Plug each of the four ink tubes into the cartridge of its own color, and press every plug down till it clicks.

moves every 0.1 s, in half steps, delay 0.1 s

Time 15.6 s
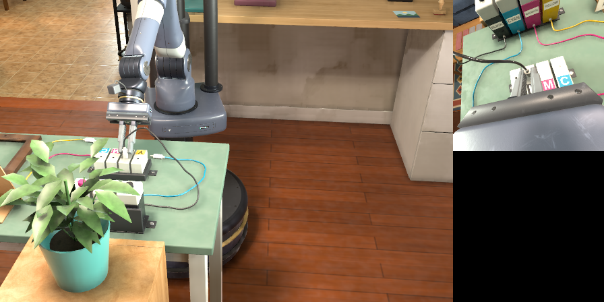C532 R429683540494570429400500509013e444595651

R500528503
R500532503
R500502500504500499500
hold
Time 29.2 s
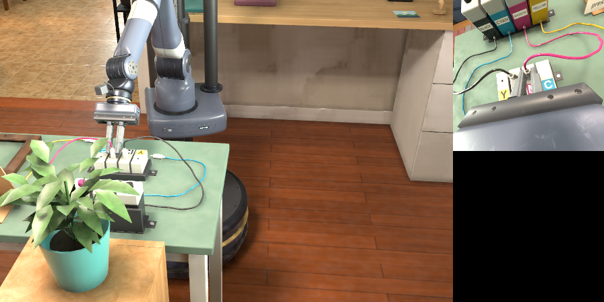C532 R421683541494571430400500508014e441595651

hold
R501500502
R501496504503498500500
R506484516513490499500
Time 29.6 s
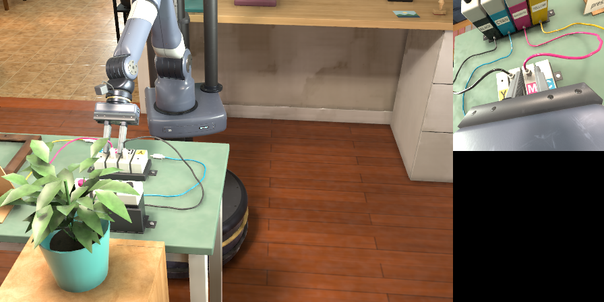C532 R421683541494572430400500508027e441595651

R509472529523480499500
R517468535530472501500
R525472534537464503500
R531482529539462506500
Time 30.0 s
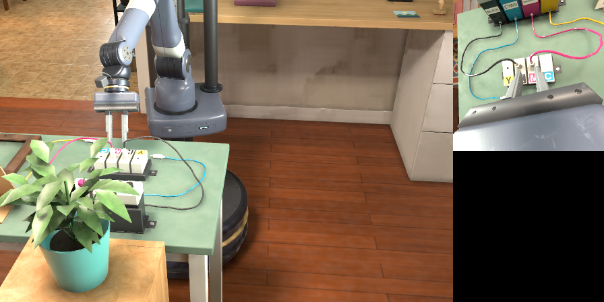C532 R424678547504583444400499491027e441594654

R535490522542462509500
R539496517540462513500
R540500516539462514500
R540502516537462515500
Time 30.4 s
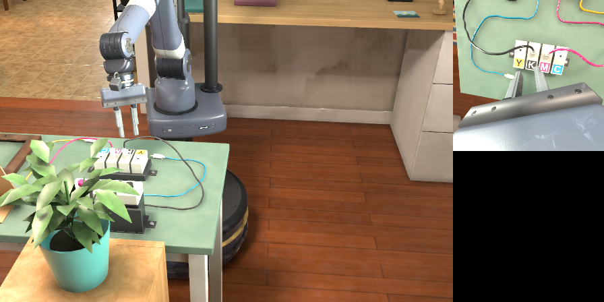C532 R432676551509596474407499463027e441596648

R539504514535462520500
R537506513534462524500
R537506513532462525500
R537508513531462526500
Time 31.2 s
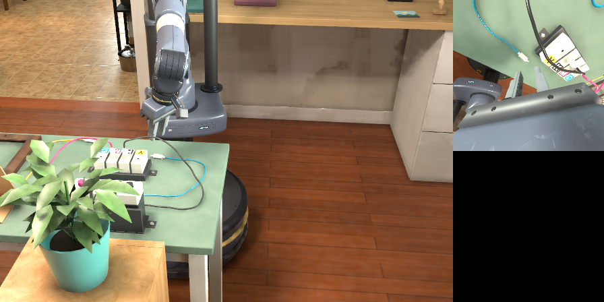C532 R448679556472594519444500417027e454608629

R528522510517464535500
R522528510517462538500
R515532508513464536500
R504532507509470529500
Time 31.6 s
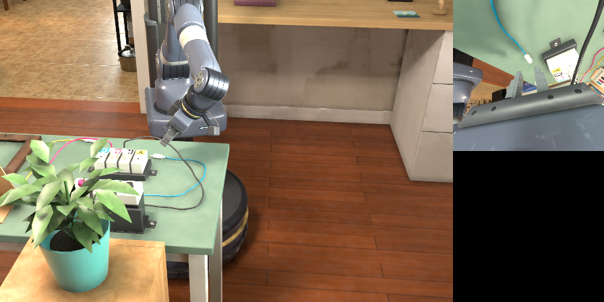C532 R454685558442579519469500405027e465613625

R497528505504480520500
R497516503501490510500
R498504501
hold
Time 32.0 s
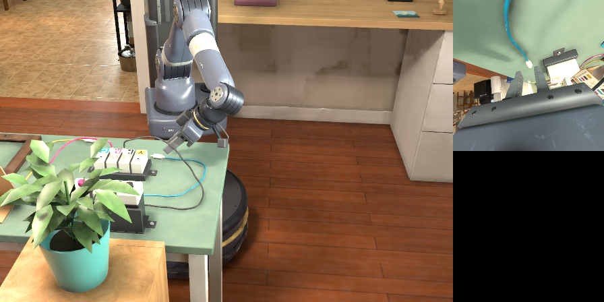C532 R455690559430571513482500402027e470615625

R498498501500500500500
R496502501
R481514503
R470522505500502500500
R470524505
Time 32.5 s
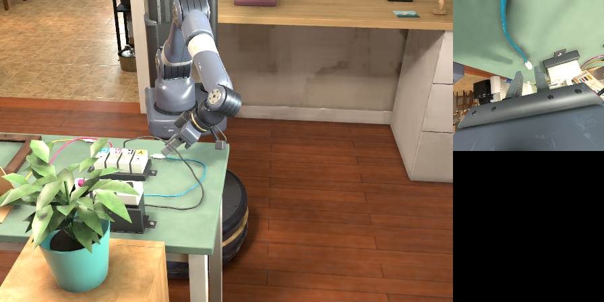C532 R453691559430570513482500402027e470615624

R476524503
R484520503
R490514504
hold
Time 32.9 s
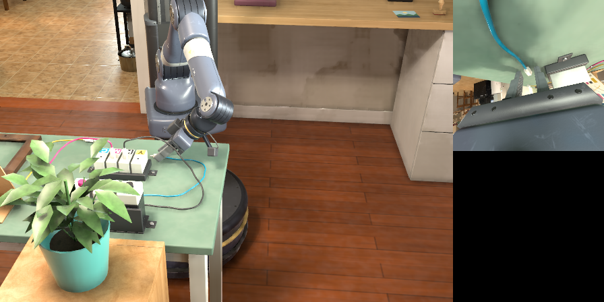C532 R448697559430570513481500402027e468616623

hold
R497500503500502500474
hold
hold
hold
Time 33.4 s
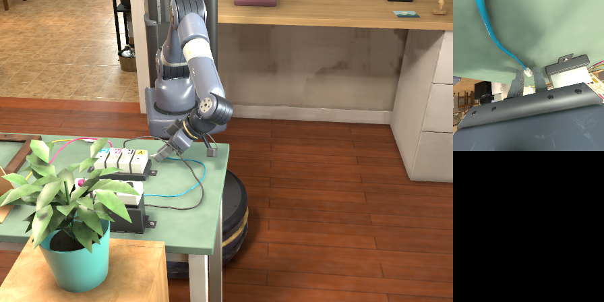C532 R447697559430570514480500402018e468616623

hold
R498500501
R498496501500500497500
R498478501499508490500
R494458500496516483500
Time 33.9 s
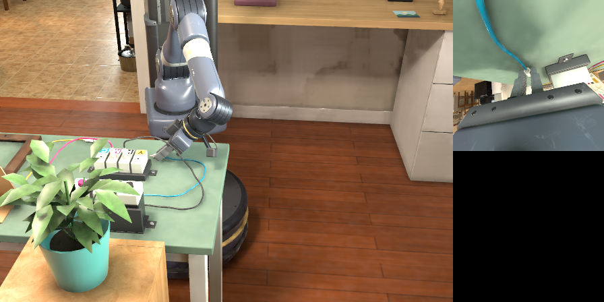C532 R447697560431571514480500402013e467616623

R489444499491524474500
R482440497490532467500
R475444493486538462500
R471454491481540463500
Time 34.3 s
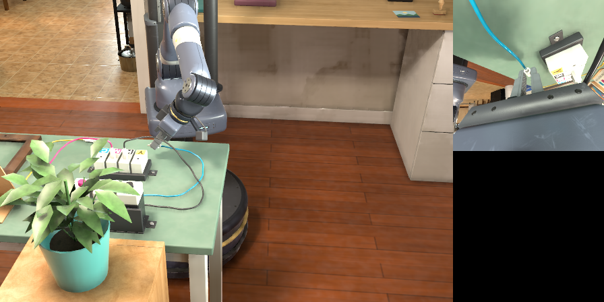C532 R445686559448583520463500407013e461611626

R465462490478540463500
R461470489474538464500
R461478489474538467500
R461480489471540470500
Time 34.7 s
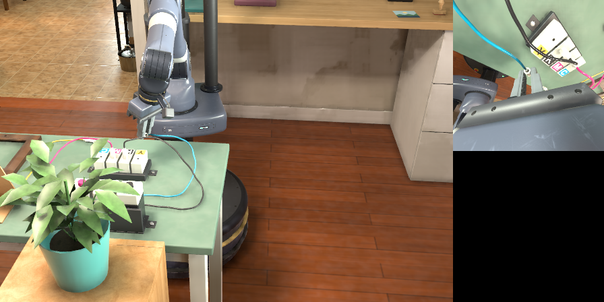C532 R438678557479596516437500422013e450607630

R461484486468538472500
R461486486466540474500
R463490487466540476500
R461494486463538479500
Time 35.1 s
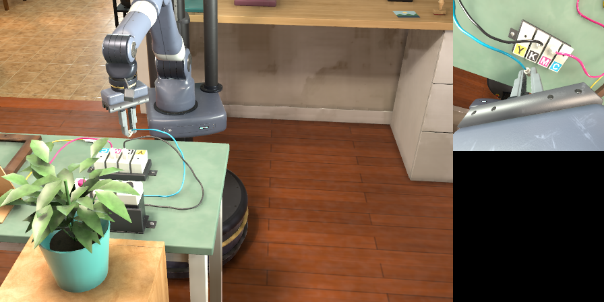C532 R429675553503600495417500444013e441601638

R461498486461538483500
R461500486460540487500
R461502483458540489500
R465504480458538491500
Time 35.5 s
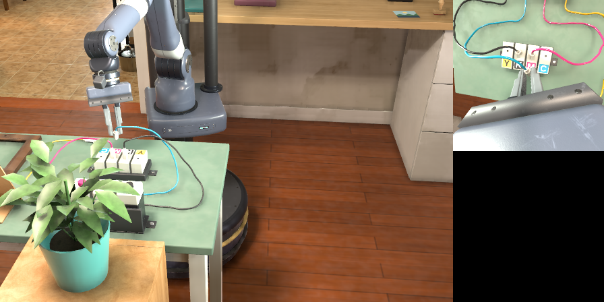C532 R421674550510593465404500472013e438596649

R466508474458538494500
R472512471460536497500
R482512473470528499500
R492510478480518501500
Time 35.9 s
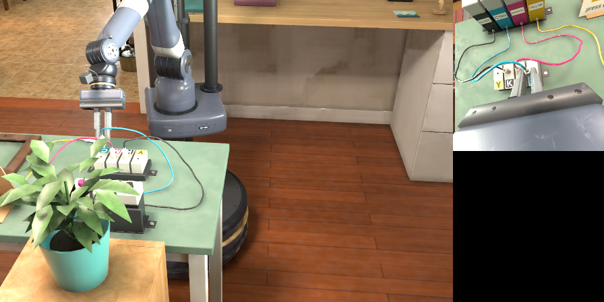C532 R413676545500577436400501500013e438594654

hold
hold
R500498500
hold
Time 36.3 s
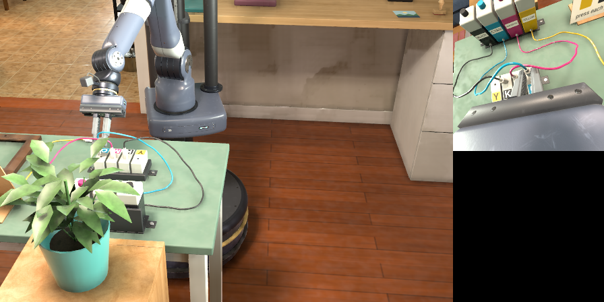C532 R412678542495571430400500508013e438595653

hold
hold
R500502500
R502506499
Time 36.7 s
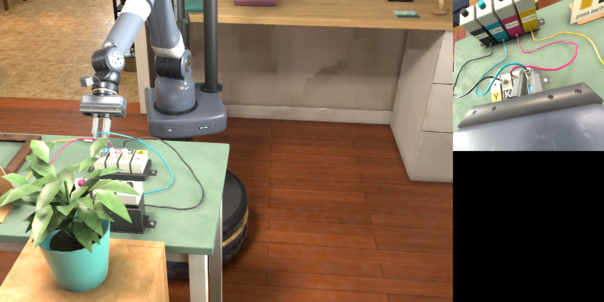C532 R412678542495571430400500508013e438595653

R502510499
R501510502
R501510502
R500510500
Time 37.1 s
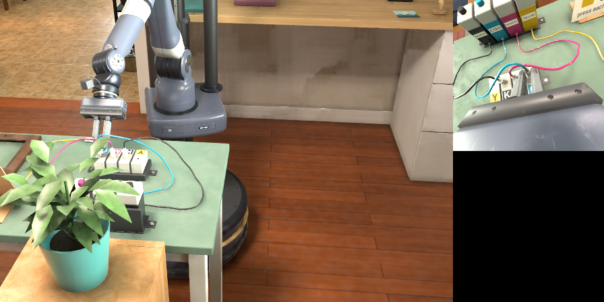C532 R413680541495571430400500508013e438595652

R500510500
R500514500
R500516500
R500516500500500500500
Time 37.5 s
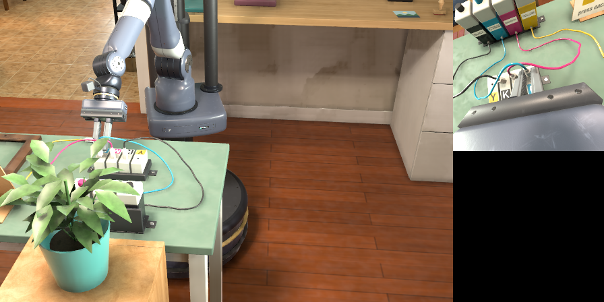C532 R413681541494571430400500508013e438595651

R500520500
R500524500
R500526500
R500524500
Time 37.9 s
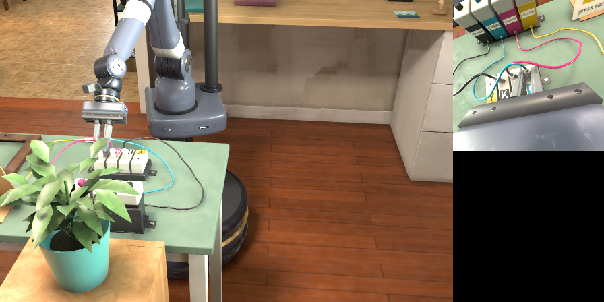C532 R413682541494570429400500508013e438596650

R500528500
R499502498500500500500
R499502498504500499500
hold
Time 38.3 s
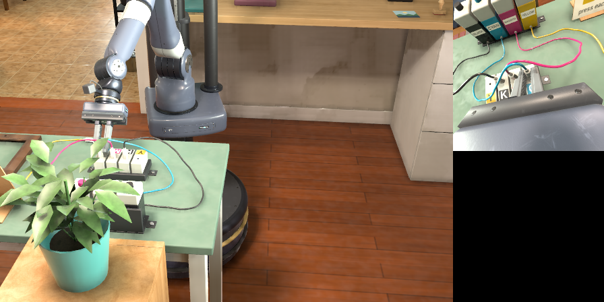C532 R413683541494569428400500508013e438596651

hold
hold
hold
R500500500503500500500
R500496500
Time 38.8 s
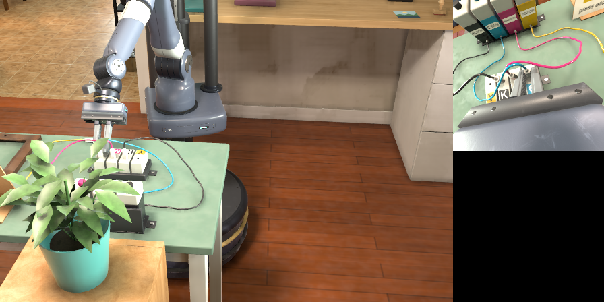C532 R413683541494570429400500508013e438596650

hold
hold
R500496500499500498514
hold
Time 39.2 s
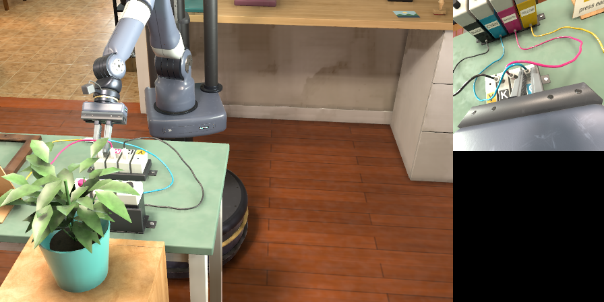C532 R413683541494571430400500508013e438596650

hold
hold
R501498504501502502500
R499488517510510499500
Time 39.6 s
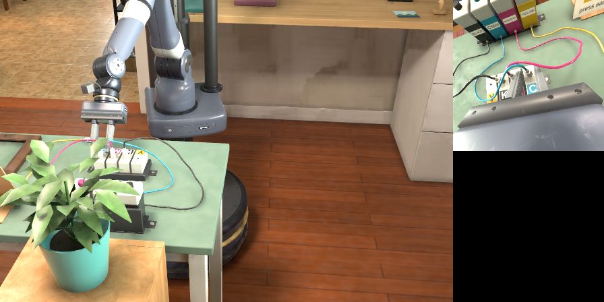C532 R413683541495571430400501508027e438596650

R496476532521522497500
R490472543532534494500
R481472548537540491500
R474480549538544488500
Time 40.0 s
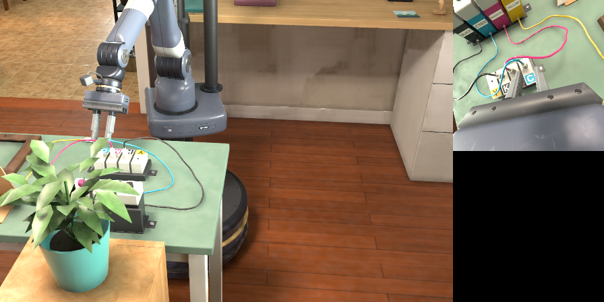C532 R411678548486583446404501527027e440594654

R471488546538544486500
R469496543537542481500
R467500542537542478500
R467504539534542475500
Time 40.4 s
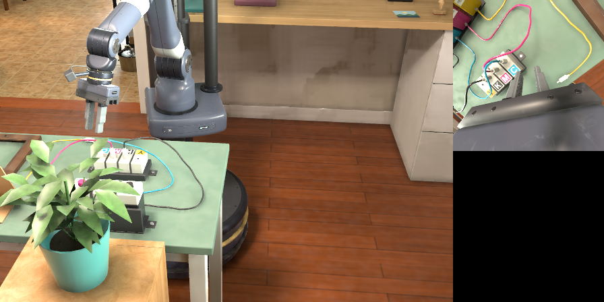C532 R406675557483594472415501553027e439595651

R469506538532542472500
R470506539529544469500
R472506538526542469500
R469508538522542468500
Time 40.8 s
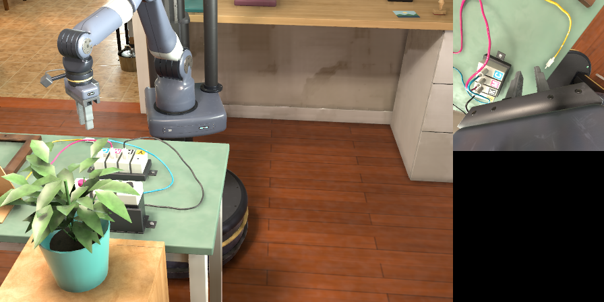C532 R398677567501600501440500580027e431600643

R469512538520542465500
R471512536518542463500
R472514535515540463500
R474518534511542461500
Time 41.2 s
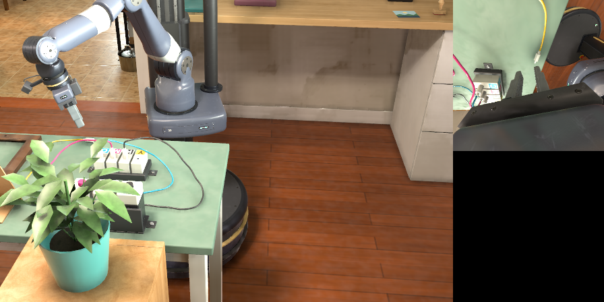C532 R392679574526596510465500594027e420606639

R477520531507542459500
R483526526504542462500
R487532522501540462500
R495534515500534466500
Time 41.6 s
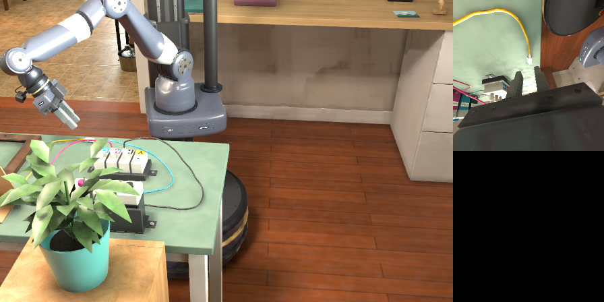C532 R387685581558581500501500600027e409611640

R502530509497526476500
R505518503498514489500
hold
hold
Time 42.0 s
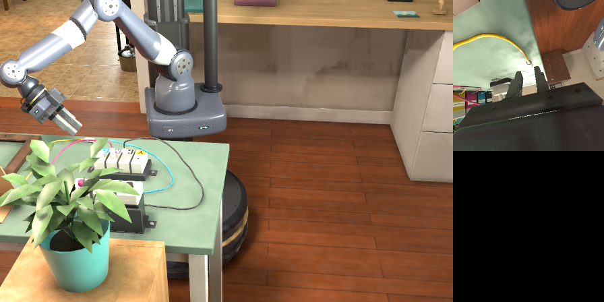C532 R387690582569571488516500599027e403614642

hold
R518512500500502500500
R534524500500504500500
R534526500500504500500
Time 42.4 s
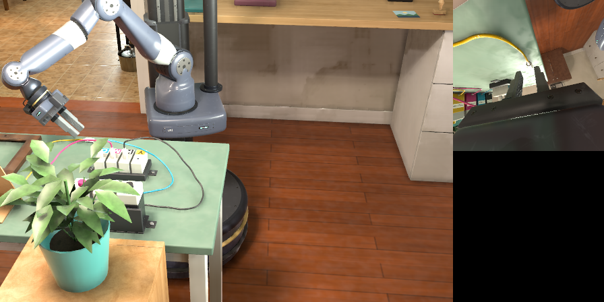C532 R390692582569571488517500598027e403613642

R528524499500504500500
R520520499
R511514498
R506508500
